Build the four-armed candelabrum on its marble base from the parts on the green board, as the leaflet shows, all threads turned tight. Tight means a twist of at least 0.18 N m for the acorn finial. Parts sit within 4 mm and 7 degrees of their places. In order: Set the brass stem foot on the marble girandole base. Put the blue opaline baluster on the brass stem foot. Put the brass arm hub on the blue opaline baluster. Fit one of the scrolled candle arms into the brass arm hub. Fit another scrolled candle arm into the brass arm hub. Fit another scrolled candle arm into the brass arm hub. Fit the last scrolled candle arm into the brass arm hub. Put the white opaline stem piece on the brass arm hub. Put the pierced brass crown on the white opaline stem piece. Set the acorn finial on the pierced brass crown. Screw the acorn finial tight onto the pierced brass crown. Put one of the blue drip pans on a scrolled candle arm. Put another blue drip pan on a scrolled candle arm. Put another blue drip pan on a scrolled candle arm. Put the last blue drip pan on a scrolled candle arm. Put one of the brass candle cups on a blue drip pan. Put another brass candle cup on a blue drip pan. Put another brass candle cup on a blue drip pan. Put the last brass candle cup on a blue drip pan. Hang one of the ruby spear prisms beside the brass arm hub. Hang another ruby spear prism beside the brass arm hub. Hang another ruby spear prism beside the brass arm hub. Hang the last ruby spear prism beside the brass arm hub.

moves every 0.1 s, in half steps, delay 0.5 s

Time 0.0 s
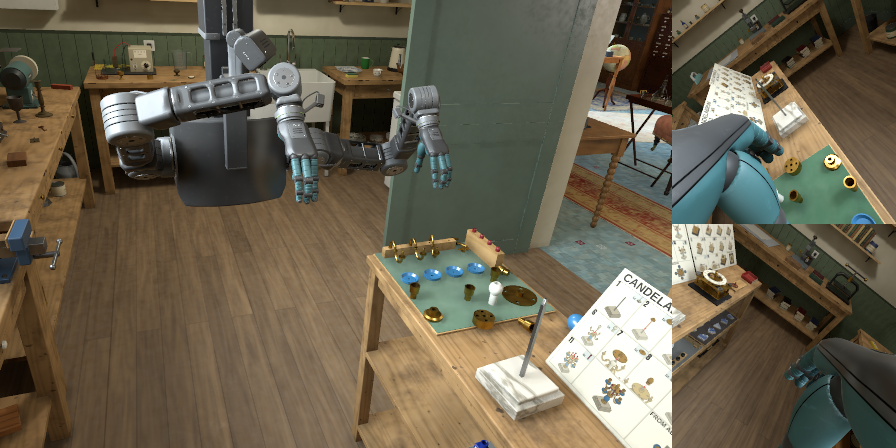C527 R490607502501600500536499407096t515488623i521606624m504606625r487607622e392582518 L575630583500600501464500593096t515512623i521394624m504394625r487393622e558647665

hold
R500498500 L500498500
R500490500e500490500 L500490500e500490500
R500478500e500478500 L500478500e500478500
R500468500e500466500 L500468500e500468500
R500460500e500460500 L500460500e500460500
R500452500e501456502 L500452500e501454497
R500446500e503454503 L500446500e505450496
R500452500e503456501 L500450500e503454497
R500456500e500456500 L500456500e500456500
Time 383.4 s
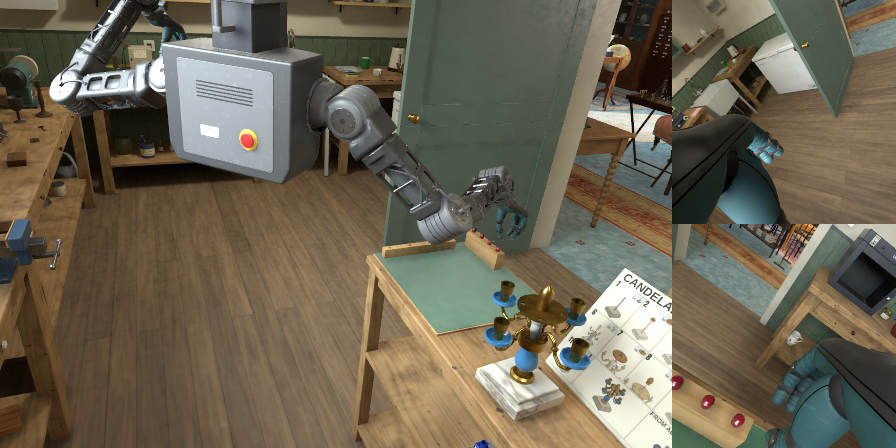C527 R645679597498600501595501532024t515527624i524567626m506567625r490540566e572628511 L375573667499600500457500410096t515512623i521394624m504394625r487393622e326590597

R500544515
R498556518
R500550515
R499544509
R500534506
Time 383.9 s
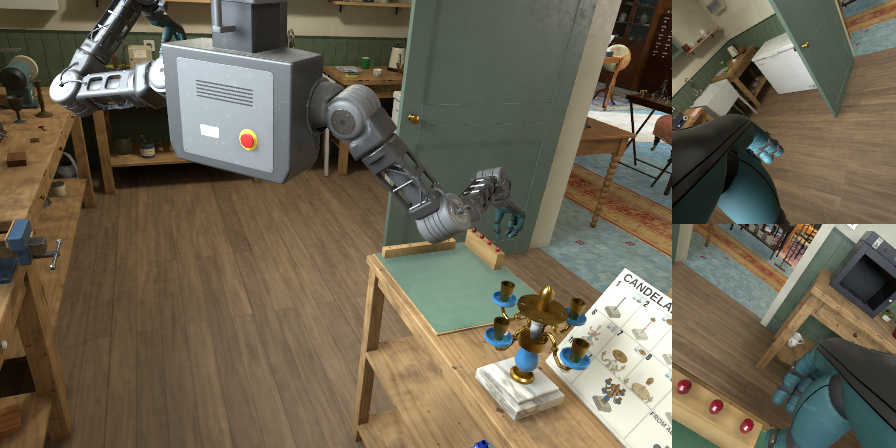C527 R645680598499600501595501532024t515527624i524567626m506567625r490540566e572629513 L375573667499600500457500410096t515512623i521394624m504394625r487393622e326590597

R501520502
hold
R500500500
hold
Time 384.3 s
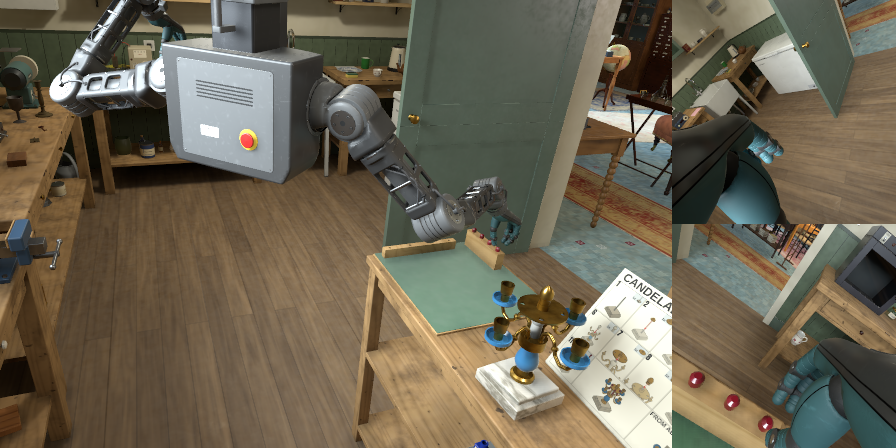C527 R645690601499600500595501532024t515527624i524567626m506567625r490540566e570631518 L375573667499600500457500410096t515512623i521394624m504394625r487393622e326590597

Rt500505500i500495500m500496500
hold
R499500498t500505500i500494500m500495500
Rt500504500i500494500m500495500
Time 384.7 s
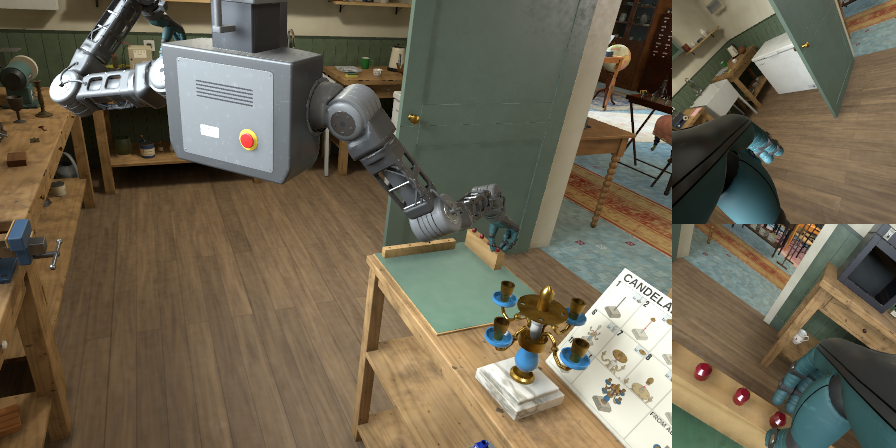C527 R645695602499600501595501532024t515527624i524567626m506567625r490540566e569632521 L375573667499600500457500410096t515512623i521394624m504394625r487393622e326590597

R499500498499500498500t500504500i500494500m500495500
Rt500504500i500499499m500495500
R498502501t500499500m500495500
Rt500501500i499495499m500499500
Rt500506498i499493499m500499499r500500499
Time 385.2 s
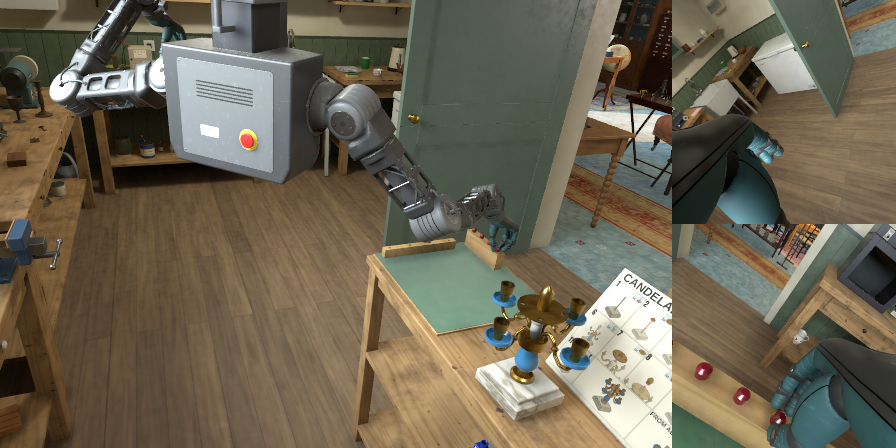C527 R645695602499600501595501532014t515533624i524562626m506562625r490540566e569632520 L375573667499600500457500410096t515512623i521394624m504394625r487393622e326590597

Rt500510497m500499498r500500497
Rt500508498
Rm500497499r500500497
Rr500500497
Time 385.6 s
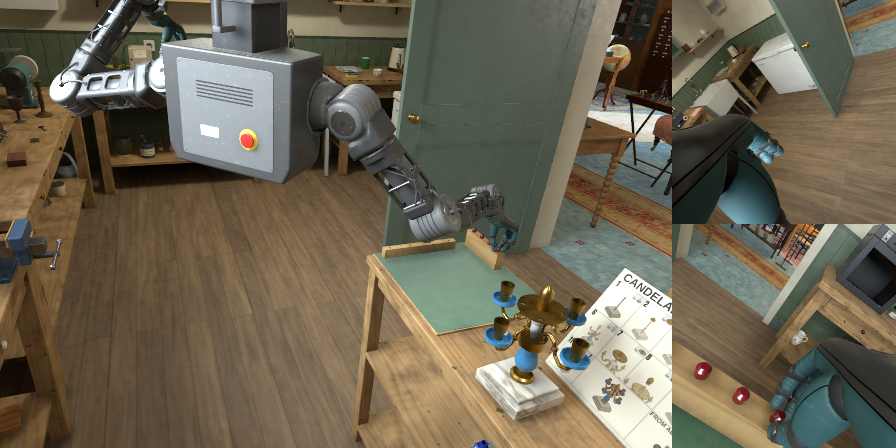C527 R645695602500600500595500532010t516533625i524560625m506557626r490540566e569632520 L375573667499600500457500410096t515512623i521394624m504394625r487393622e326590597

Rt501506498
R500496500
R499472498r500501498
R500444500
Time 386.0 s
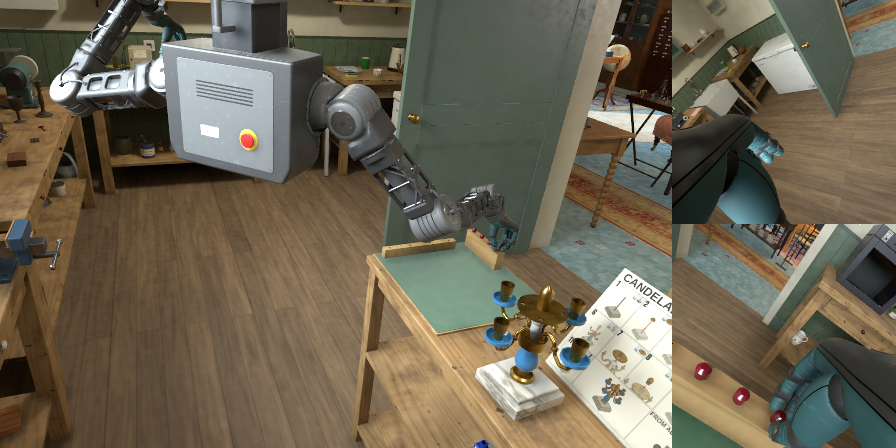C527 R645695602500600500595500532008t515535624i524558626m506558625r490540563e569632520 L375573667499600500457500410096t515512623i521394624m504394625r487393622e326590597

R502420499
R504410494
R517414466
R531426432
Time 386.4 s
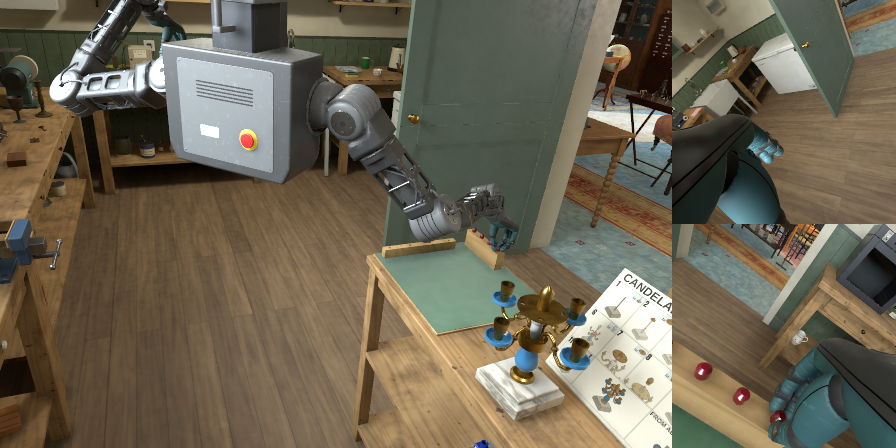C527 R644694602500600500595500532008t515535624i524557626m506558625r490540560e569632520 L375573667499600500457500410096t515512623i521394624m504394625r487393622e326590597

R542440404499498503500
R544448393e513458418
R541450390500498500500
R535452387
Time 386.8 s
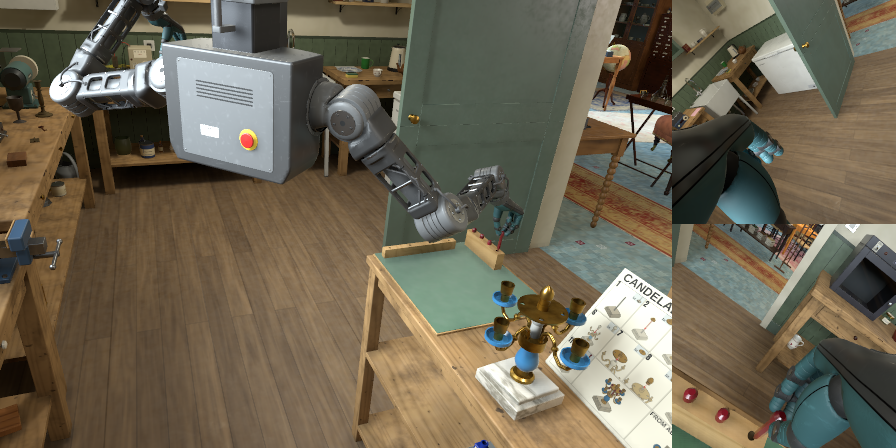C527 R645678601500600501595500532008t515535624i524557626m506558625r490541559e571630516 L375573667499600500457500410096t515512623i521394624m504394625r487393622e326590597

R528452386
R523452384t502507498i499495498r500501499
R516452382500498500500t502508498
R509452380t502509497i499494498m500497498r500501498
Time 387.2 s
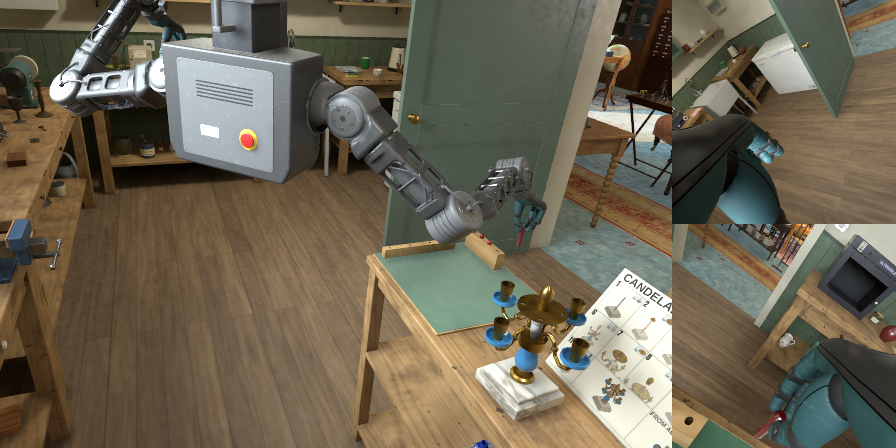C527 R654665581500600500594500533008t515535624i524557626m506558625r490541559e575623502 L375573667499600500457500410096t515512623i521394624m504394625r487393622e326590597

R503452381
R499452382t502509498r500501498
R493452383
R484450382500498500500
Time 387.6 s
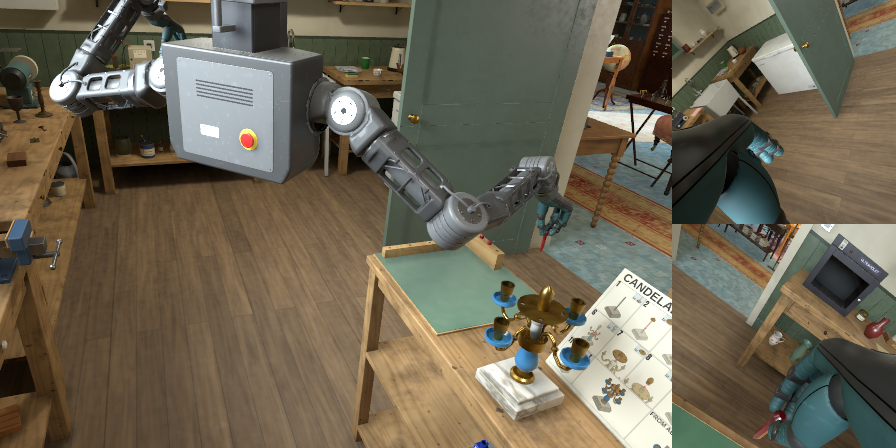C527 R659655557500600501594500534007t515535624i524557626m506557625r490542558e572617487 L375573667499600500457500410096t515512623i521394624m504394625r487393622e326590597

R478452382
R472454384e455498462
R464460385e453496462
R457466386
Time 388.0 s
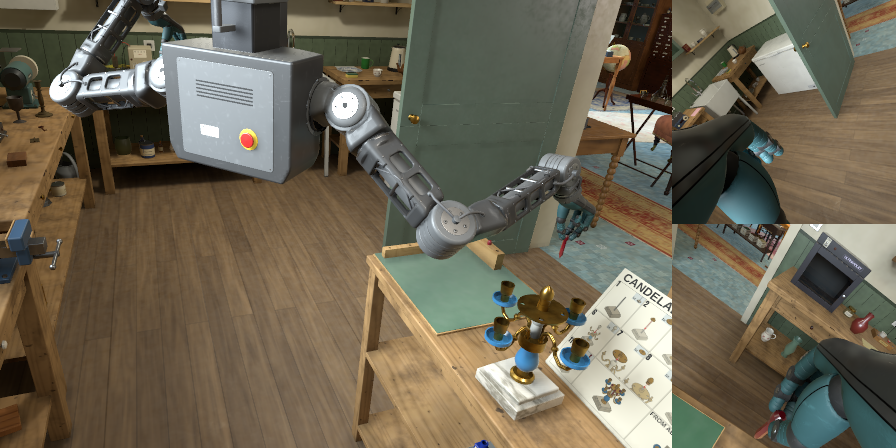C527 R660645532500600501594499534007t516535624i525557626m507557625r490543556e564617476 L375573667499600500457500410096t515512623i521394624m504394625r487393622e326590597

R450478384
R447486386500498500500
R439494388
R434498391
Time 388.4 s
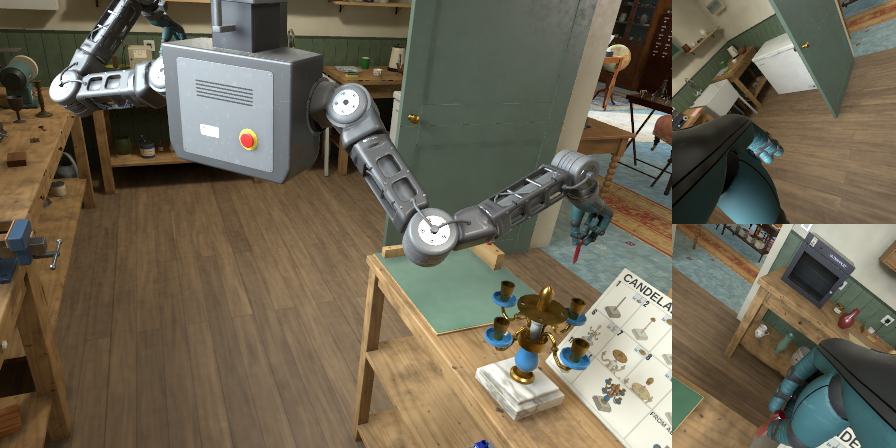C527 R655635508501600501594499535007t516535625i525557626m507557625r490543556e555618468 L375573667499600500457500410096t515512623i521394624m504394625r487393622e326590597

R430504398t501508497m499498499
R435510411499498503500t501507498m499498500r500500501
R457524439
R482534466t502506499i498495499m500498500
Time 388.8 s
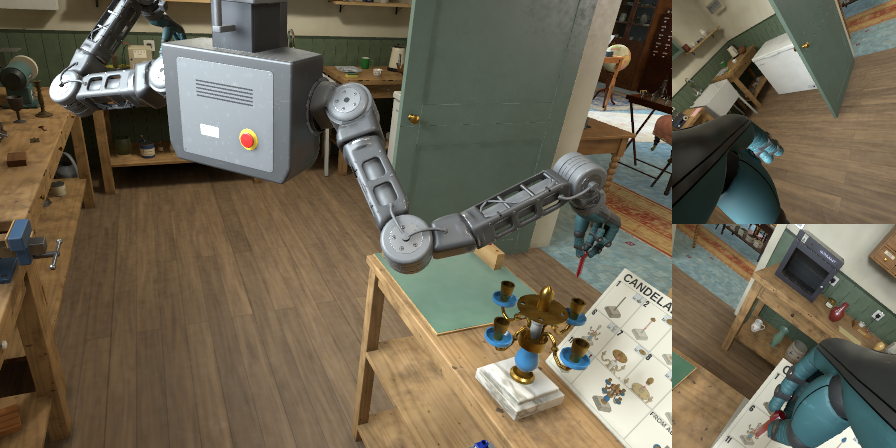C527 R644631483501600502593498536007t516535625i525557626m507557625r490543556e543619462 L375573667499600500457500410096t515512623i521394624m504394625r487393622e326590597

R497526488500500500500t502506498r500499501
hold
Ri499495498r500499501
hold
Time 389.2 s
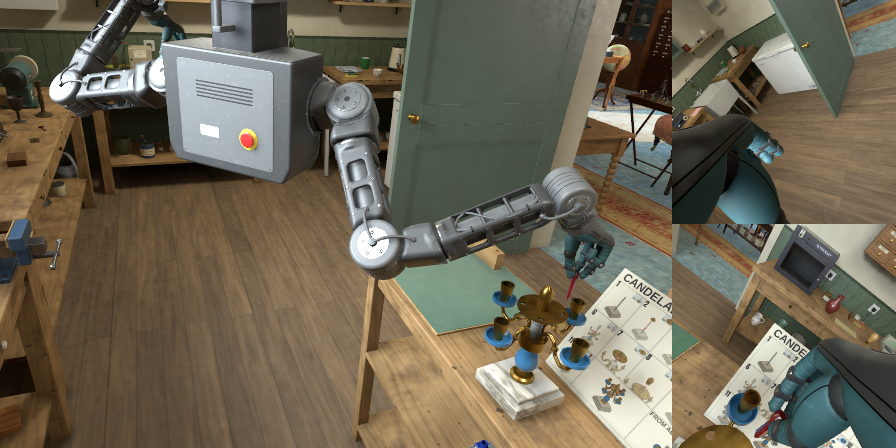C527 R630632464500600501593499537007t516535624i525557626m506558625r490543556e529621459 L375573666499600500457500410096t515512623i521394624m504394625r487393622e326590597

hold
R500502500505500496500
R500504500509500494500
R499508498
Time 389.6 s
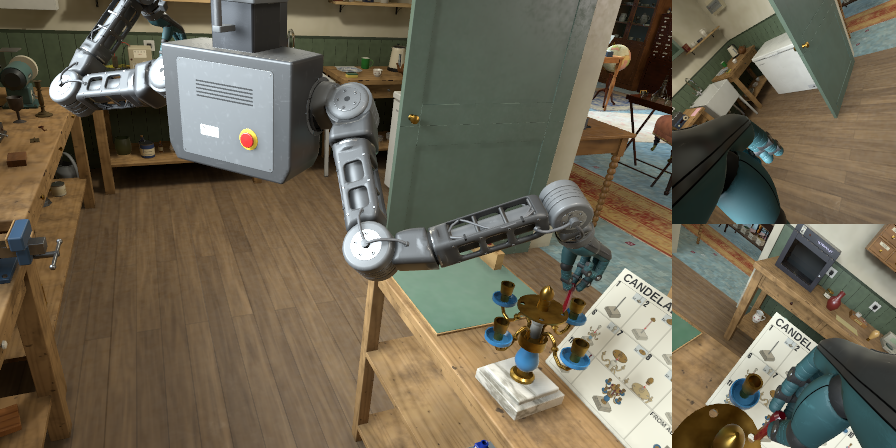C527 R629636461500600501593499537007t516535624i524557626m506557625r490542557e526622459 L375573667499600500457500410096t515512623i521394624m504394625r487393622e326590597

R500508500
R501510502
R501512502t500506498r500500501
R500512500
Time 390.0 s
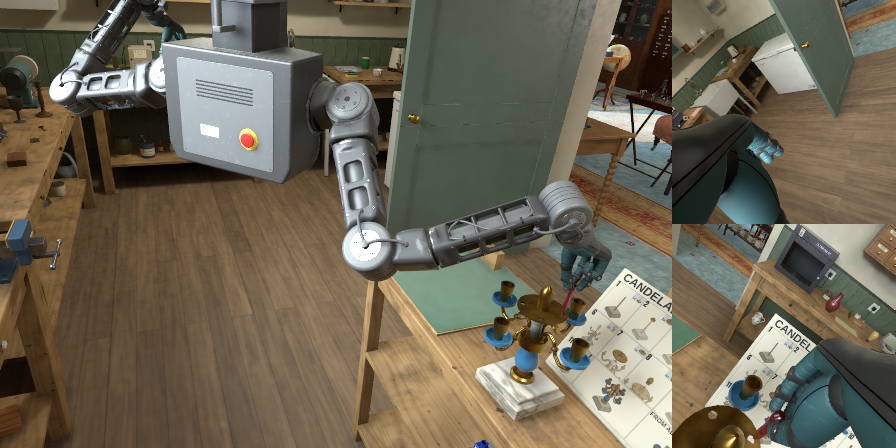C527 R629636461502600503593497537007t516535624i524557626m506557625r490542558e526623459 L375573667499600500457500410096t515512623i521394624m504394625r487393622e326590597

R499508498
R499506498
R500502500
hold
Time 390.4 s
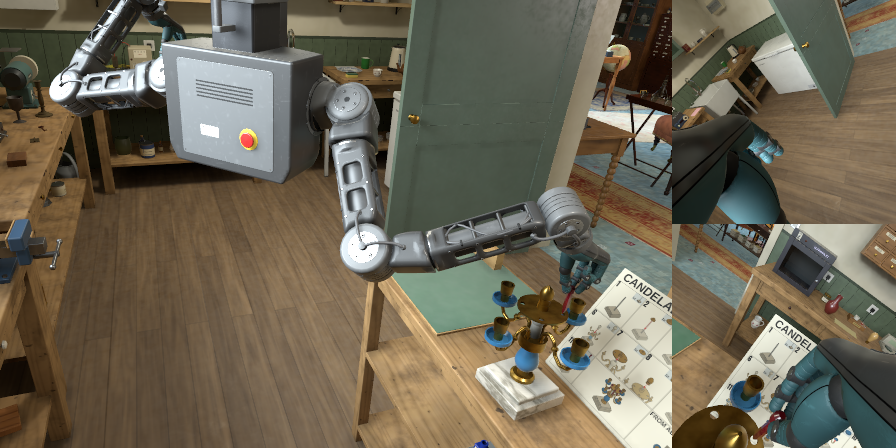C527 R629638461503600505593496537007t516535624i524557626m506557625r490542558e525624460 L375573667499600500457500410096t515512623i521394624m504394625r487393622e326590597

hold
R500518500
R500536500
R500542500
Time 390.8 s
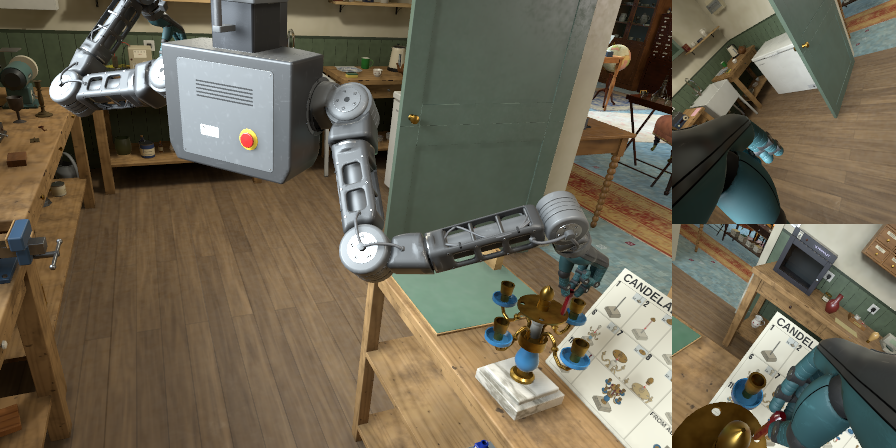C527 R629640461503600505593496537007t515535624i524557626m506557625r490542559e525625461 L375573667499600500457500410096t515512623i521394624m504394625r487393622e326590597

R500536500
R500526500
R500520500
R500518500
R500516500
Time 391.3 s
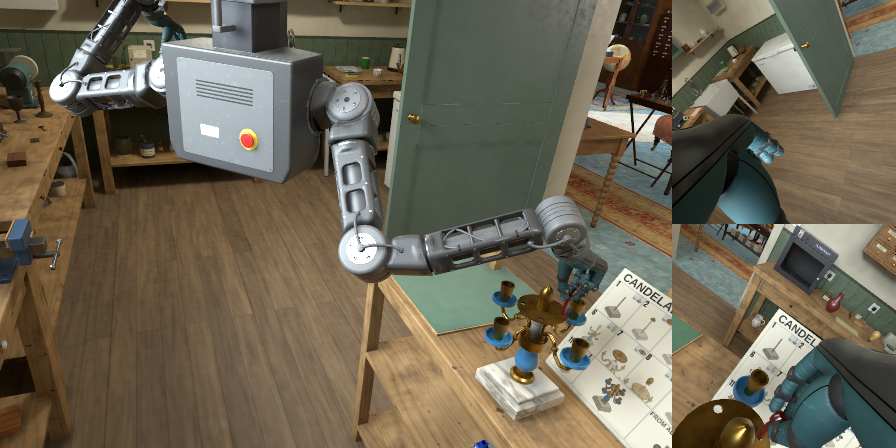C527 R629644461503600505593496537007t515535624i524557626m506557625r490542559e524626462 L375573667499600500457500410096t515512623i521394624m504394625r487393622e326590597

R500510500
hold
hold
hold
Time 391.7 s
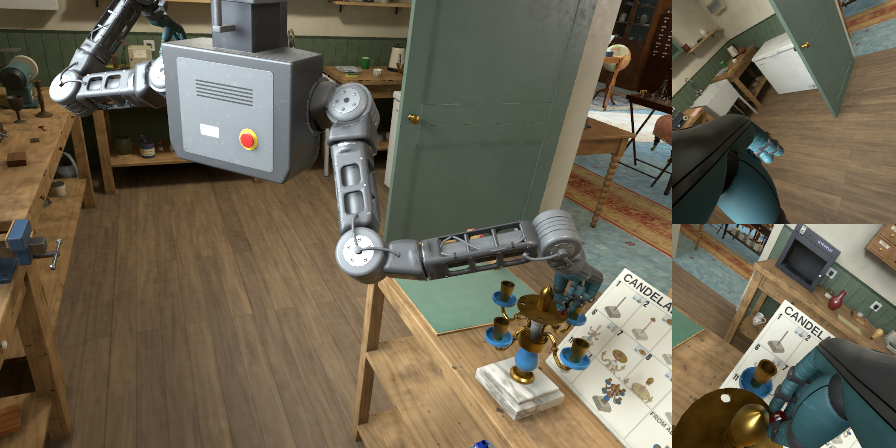C527 R629650461503600505593496537007t515535624i524557626m506557625r490542559e523628463 L375573667499600500457500410096t515512623i521394624m504394625r487393622e326590597

Rt501503499i500498499m500499499
Rt500501500i500499500m500499500
Rt500498500i500502500m500502500
Rt500496500i500504500m500505500
Rt500492500i500510500m500510500r500499502
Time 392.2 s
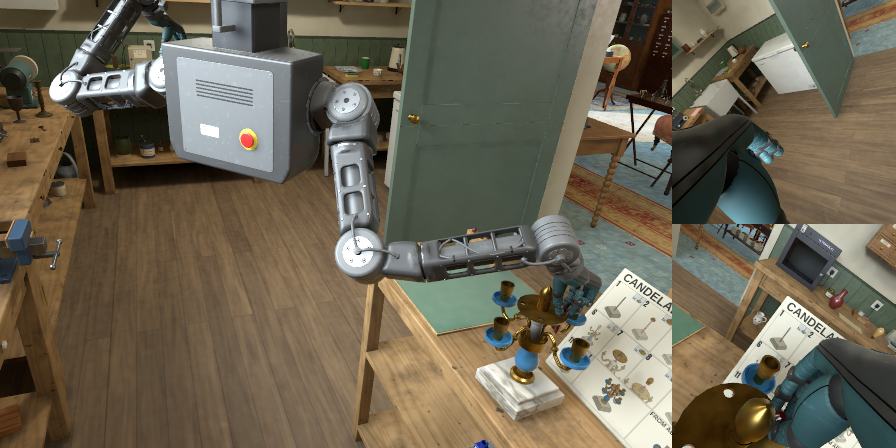C527 R629652461503600505593496537007t515535624i524557626m506557625r490542559e523628464 L375573667499600500457500410096t515512623i521394624m504394625r487393622e326590597

Rr500499504
Rt500497500i499505500m500504500r500499505
Rr500499505
hold
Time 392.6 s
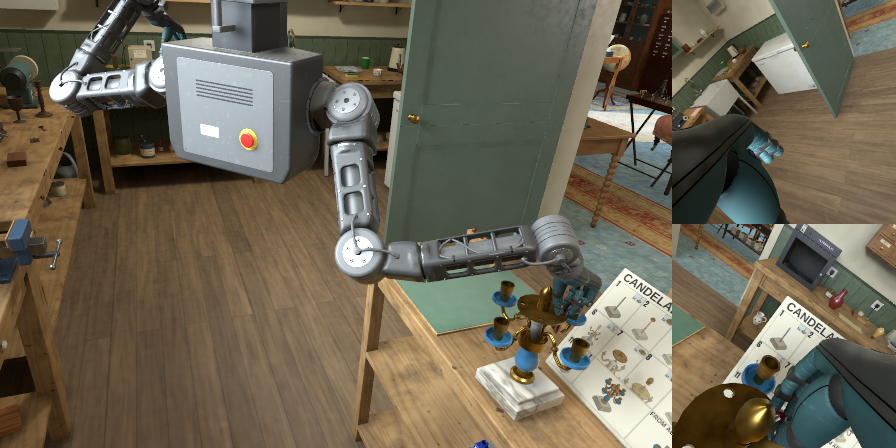C527 R629652461503600505593496537009t515534624i524558626m506558625r490542559e523628464 L375573667499600500457500410096t515512623i521394624m504394625r487393622e326590597

hold
R500484500
R500458500
R502436516
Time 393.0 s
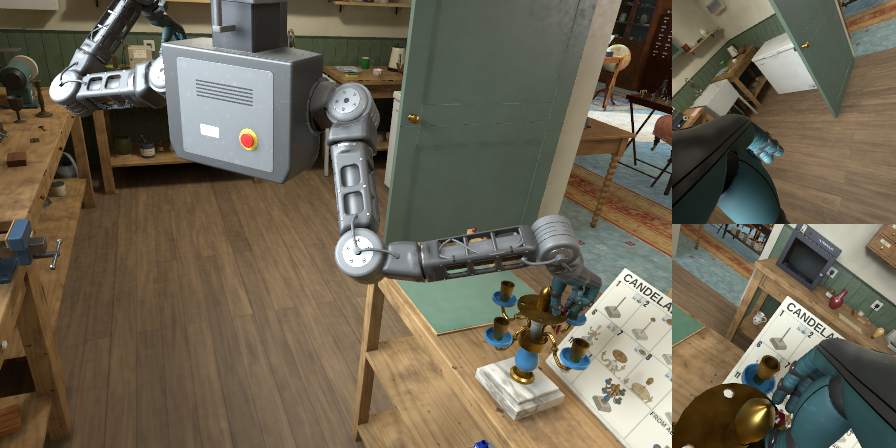C527 R629652461503600505593496537026t515527624i524567626m506567625r490541562e523628464 L375573667499600500457500410096t515512623i521394624m504394625r487393622e326590597

R503428546
R506438581
R508458609
R509476623
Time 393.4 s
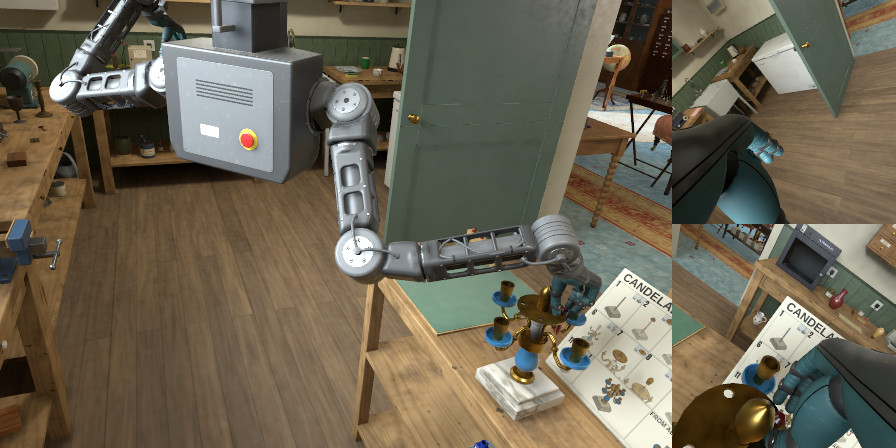C527 R629651461503600505593496537025t515527624i523567626m506567625r490540566e523628464 L375573667499600500457500410096t515512623i521394624m504394625r487393622e326590597

R511482627498502501500
R511488627
R512498629
R509516627501500502500
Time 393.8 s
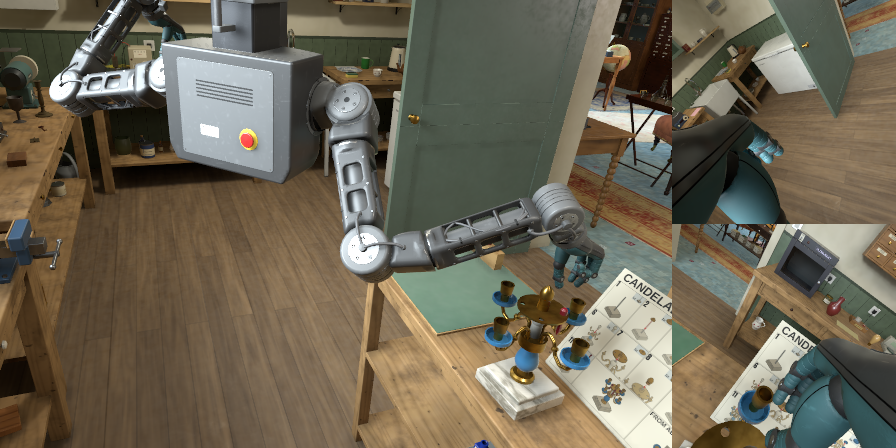C527 R630637470503600505593496537025t515527624i523567626m506567625r490540566e526625462 L375573666499600500457500410096t515512623i521394624m504394625r487393622e326590597

R509532623e540506521
R510542619501502502500e537506524
R509550617
R509554617500502500500
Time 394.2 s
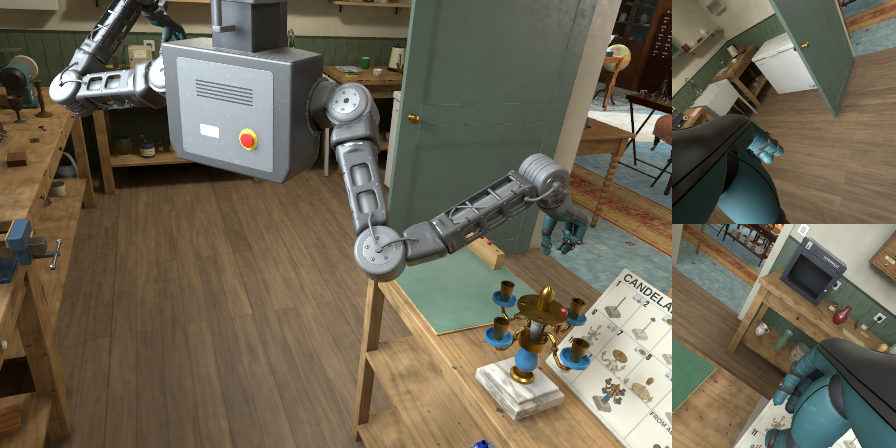C527 R632633496503600503593496536025t515527624i523567626m506567625r490540566e532627464 L375573666499600500457500410096t515512623i521394624m504394625r487393622e326590597

R508556615
R508556613498500501500
R508556615
R510556614
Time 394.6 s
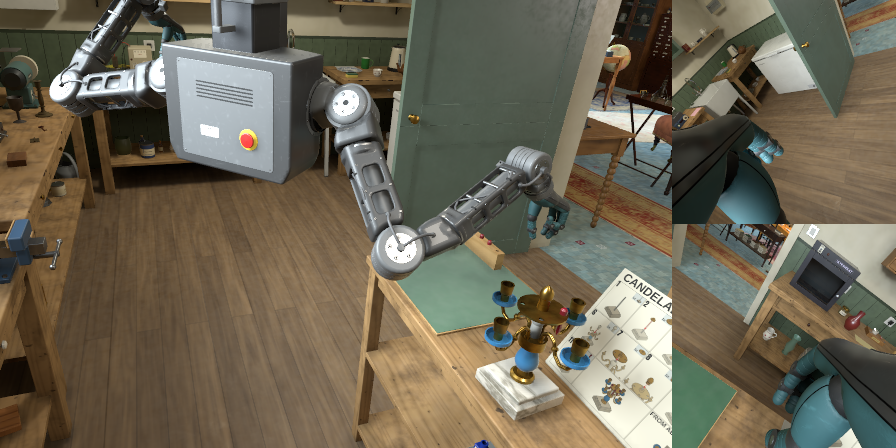C527 R634639521501600503594498535025t515527624i523567626m506567625r490540566e541628469 L375573666499600500457499410096t515512623i521394624m504394625r487393622e326590597

R510556614500502500500
R510556614
R510554614500502500500
R510556614
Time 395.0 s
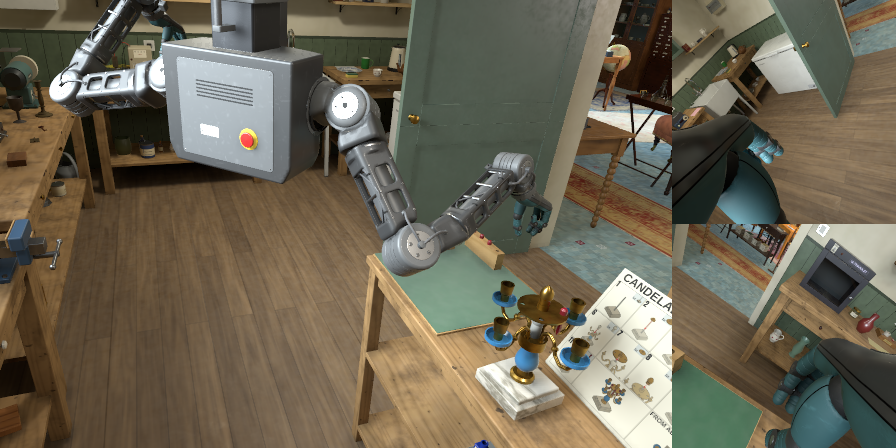C527 R636650545501600502594499534025t515527624i523567626m506567625r490540566e549631478 L375573667499600500457499410096t515512623i521394624m504394625r487393622e326590597

R508556615500502500500
R507554611
R509550606500500500500
R509544589
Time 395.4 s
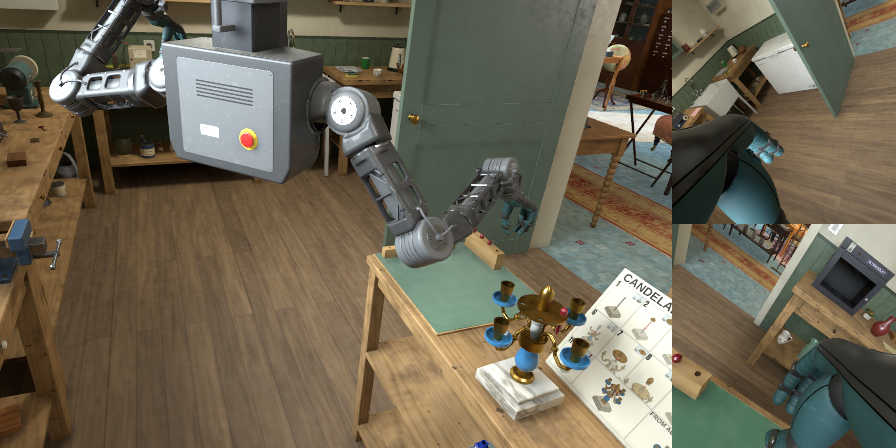C527 R638662570500600501594499534025t515527624i523567626m506567625r490540566e558633492 L375573667499600500457499410096t515512623i521394624m504394625r487393622e326590597

R507534568500500500500e508496565
R503522542e506496538
R500510517
R499502503
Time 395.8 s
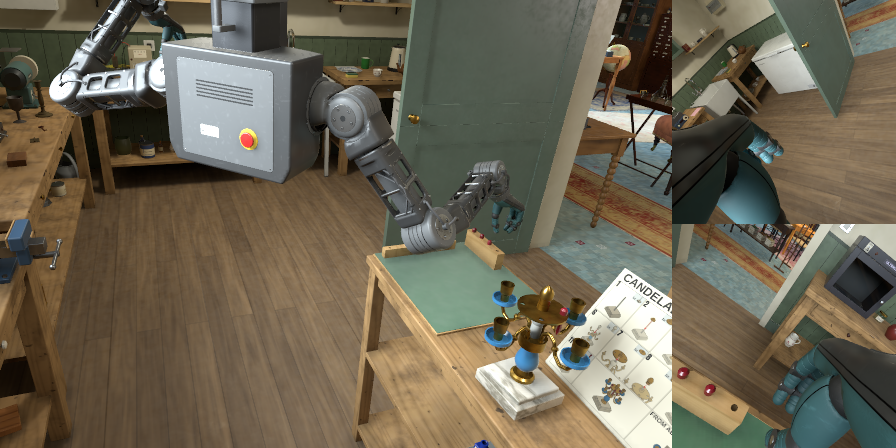C527 R640673593500600501595500532025t515527624i523567626m506567625r490540566e564635511 L375573667499600500457499410096t515512623i521394624m504394625r487393622e326590597

hold
hold
R501520508
R500542515
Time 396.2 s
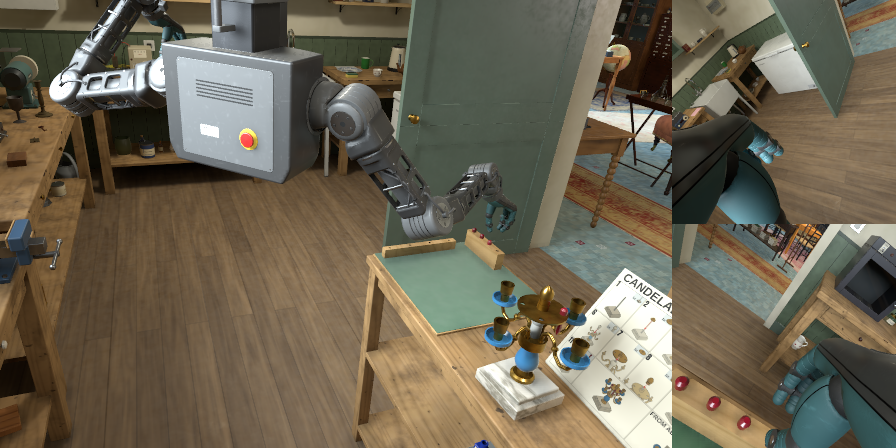C527 R641681608499600500595501533025t515527624i523567626m506567625r490540566e565635525 L375573667499600500457500410096t515512623i521394624m504394625r487393622e326590597

R497552520
R498550516
R501542508500502500500
R499534503
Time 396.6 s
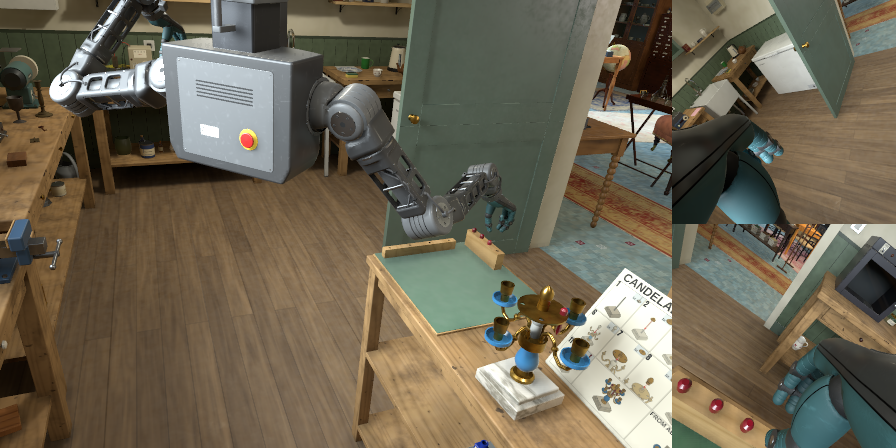C527 R641681609499600501595500533025t515527624i523567626m506567625r490540566e565635526 L375573667499600500457500410096t515512623i521394624m504394625r487393622e326590597

R498520501
hold
hold
hold
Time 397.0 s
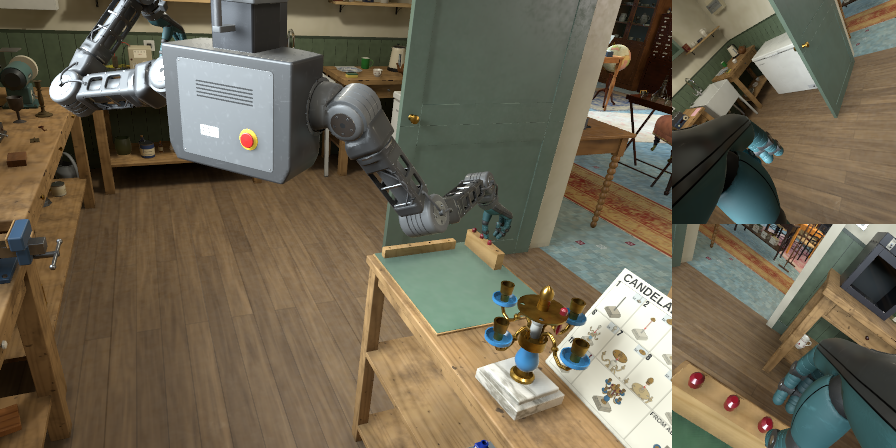C527 R641690612499600500594501533025t515527624i523567626m506567625r490540566e564636530 L375573667499600500457500410096t515512623i521394624m504394625r487393622e326590597

R500500500500498500500t500505500i500494500m500495500
R500502500
Ri500493499m500495500
Rt500504500i500493499m500495500
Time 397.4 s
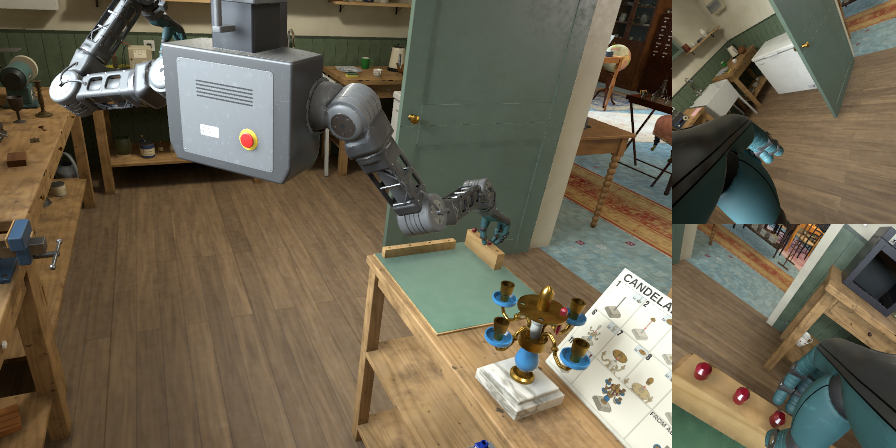C527 R641695613499600500595501532025t515527624i523567626m506567625r490540566e563636532 L375573667499600500457500410096t515512623i521394624m504394625r487393622e326590597

R500500500i500496500m500495500
Rt500504500i500500499m500495500
Rt500499500i500502500m500495500
Rt500501500i500499500m500499500
Rt500506498i500496499m500498498
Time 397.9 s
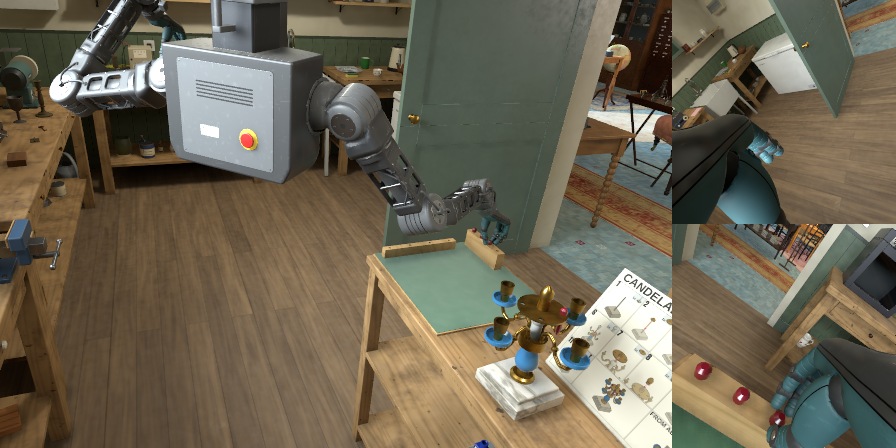C527 R641695613499600500594501533015t515532624i523561626m506562625r490540566e563636532 L375573667499600500457500410096t515512623i521394624m504394625r487393622e326590597

Rt500508498i500495499r500500497
Rt500506498i500497499m500499499
Rm500498499r500500497
Rr500500497
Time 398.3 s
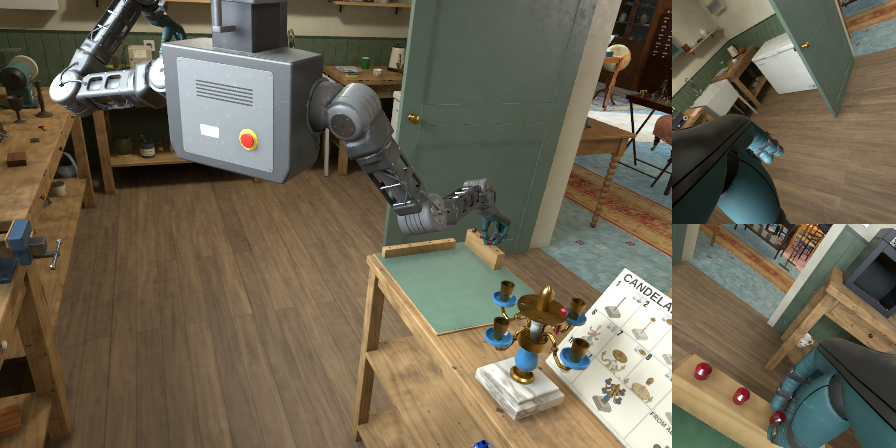C527 R641695613499600501594501533010t515533625i524560625m506557626r490540566e563636532 L375573667499600500457500410096t515512623i521394624m504394625r487393622e326590597

hold
Rr500501498
hold
hold
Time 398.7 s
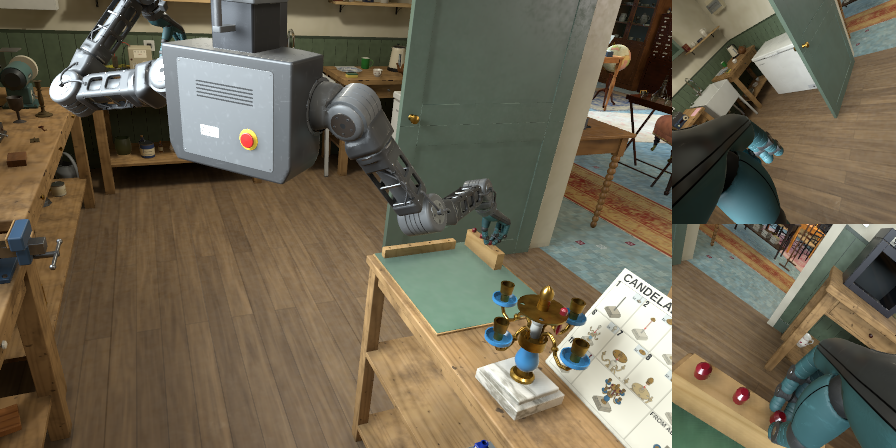C527 R641695613499600500594501533008t515534624i524557625m506557625r490540563e563636532 L375573667499600500457500410096t515512623i521394624m504394625r487393622e326590597

R500472500i499497499r500501499
R500442500
R502418499
R499412492
R495418461
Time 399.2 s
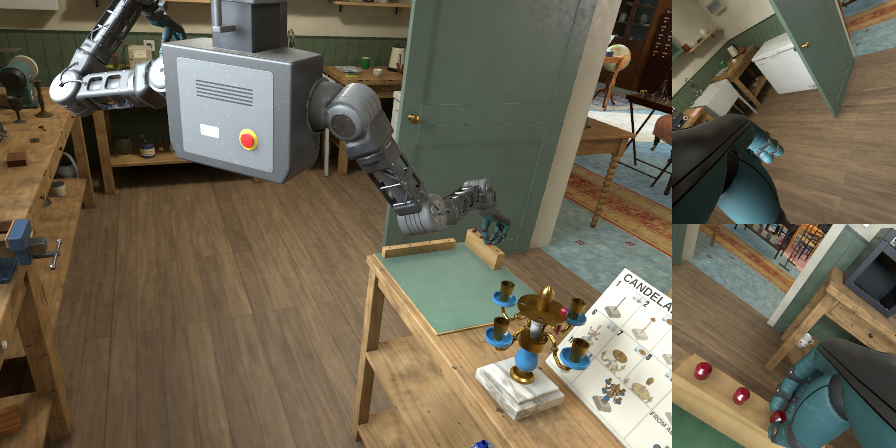C527 R641695613499600500594501533008t515534624i524558625m506557625r490541560e563636532 L375573667499600500457500410096t515512623i521394624m504394625r487393622e326590597

R492432424t501506499
R486448394i499496499m500497499r500500499
R484458382500498500500t501507498r500501498
R484462377t501508498m500496499
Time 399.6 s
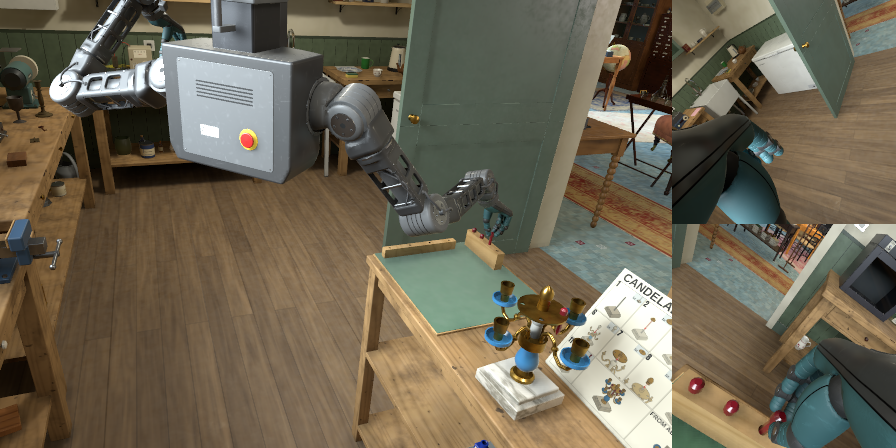C527 R641685613499600501594500533008t515534624i524558625m506557625r490542559e565635530 L375573667499600500457500410096t515512623i521394624m504394625r487393622e326590597

R484462377r500501498
R485462379499498503500
R485464379
R485464379
